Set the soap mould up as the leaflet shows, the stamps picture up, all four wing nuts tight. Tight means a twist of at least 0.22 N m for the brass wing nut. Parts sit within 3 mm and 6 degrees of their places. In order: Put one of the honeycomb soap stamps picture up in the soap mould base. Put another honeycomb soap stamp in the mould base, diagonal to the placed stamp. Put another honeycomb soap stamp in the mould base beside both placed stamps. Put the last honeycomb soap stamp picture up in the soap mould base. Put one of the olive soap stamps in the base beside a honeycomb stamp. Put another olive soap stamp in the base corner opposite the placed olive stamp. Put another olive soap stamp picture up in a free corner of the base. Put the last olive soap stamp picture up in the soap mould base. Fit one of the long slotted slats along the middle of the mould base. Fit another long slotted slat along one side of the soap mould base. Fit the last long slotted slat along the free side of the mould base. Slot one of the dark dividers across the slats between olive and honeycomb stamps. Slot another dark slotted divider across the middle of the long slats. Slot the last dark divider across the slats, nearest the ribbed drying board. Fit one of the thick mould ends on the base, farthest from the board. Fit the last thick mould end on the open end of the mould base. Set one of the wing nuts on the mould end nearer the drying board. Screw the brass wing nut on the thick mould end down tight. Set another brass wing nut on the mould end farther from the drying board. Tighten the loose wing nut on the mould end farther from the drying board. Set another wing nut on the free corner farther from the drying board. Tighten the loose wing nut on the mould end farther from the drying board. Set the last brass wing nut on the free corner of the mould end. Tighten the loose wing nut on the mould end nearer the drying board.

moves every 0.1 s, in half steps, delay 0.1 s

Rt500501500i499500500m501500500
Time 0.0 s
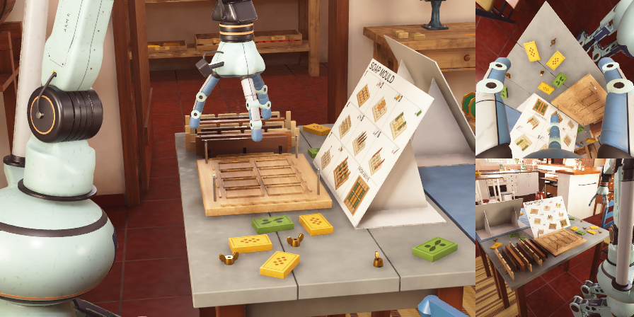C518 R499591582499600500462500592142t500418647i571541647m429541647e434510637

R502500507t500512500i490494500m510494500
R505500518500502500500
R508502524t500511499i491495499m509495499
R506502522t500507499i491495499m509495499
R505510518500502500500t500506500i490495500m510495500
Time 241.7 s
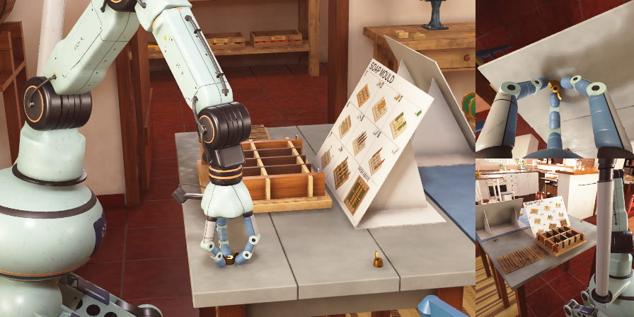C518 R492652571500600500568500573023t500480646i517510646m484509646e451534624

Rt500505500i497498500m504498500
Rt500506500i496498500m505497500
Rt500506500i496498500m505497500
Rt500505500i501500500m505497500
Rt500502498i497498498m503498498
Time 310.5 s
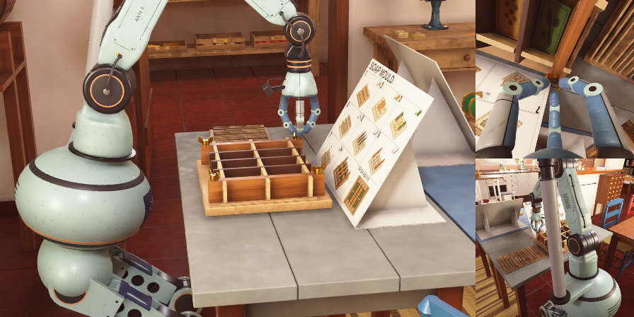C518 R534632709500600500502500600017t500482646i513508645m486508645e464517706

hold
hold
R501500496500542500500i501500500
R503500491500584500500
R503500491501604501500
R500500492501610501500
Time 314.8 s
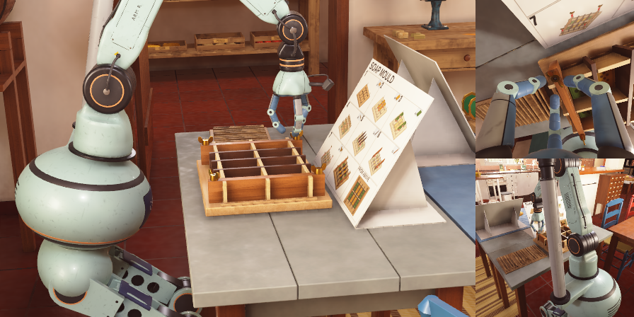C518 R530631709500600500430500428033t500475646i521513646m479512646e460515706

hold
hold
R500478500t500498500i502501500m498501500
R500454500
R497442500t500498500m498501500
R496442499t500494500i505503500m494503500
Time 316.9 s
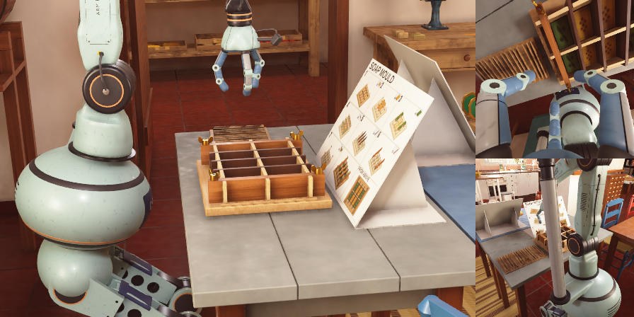C518 R499603707500600500430500428070t500457646i537522647m463521647e419505704

hold
hold
hold
hold
hold
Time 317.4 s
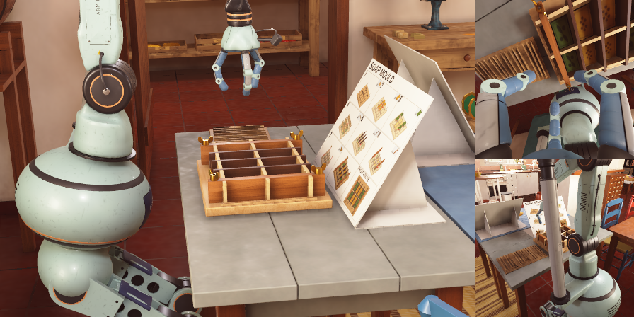C518 R499603707500600500430500428070t500457646i537522647m463521647e419505704

hold
hold
hold
hold
hold
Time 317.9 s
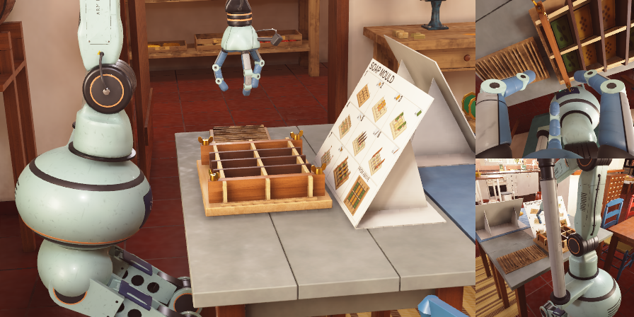C518 R499603707500600500430500428070t500457646i537522647m463521647e419505704

done
